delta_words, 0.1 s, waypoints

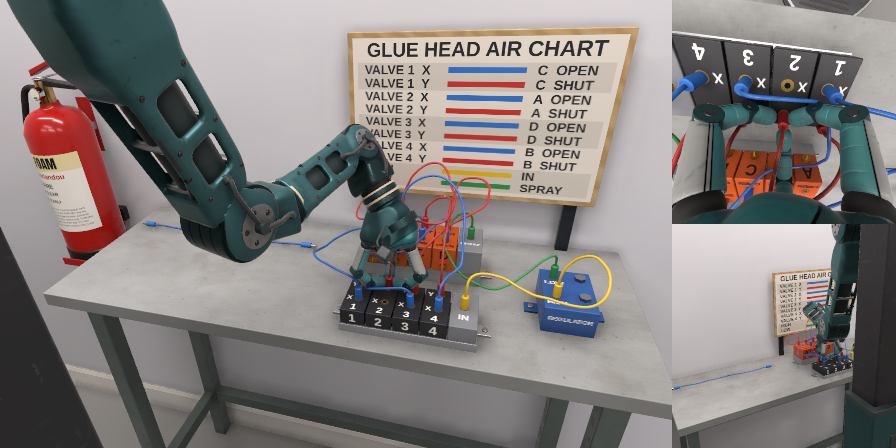R 66 481 642, 0 100 0, -76 0 65, 17, tips 0 -19 136, 13 7 135, -15 9 136. Base. Camera 534, -3 48 87, 100 5 0

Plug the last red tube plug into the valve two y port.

R left 1 down 1 tipaway 0 open 10t500497501i508504502m497502501 B500500500
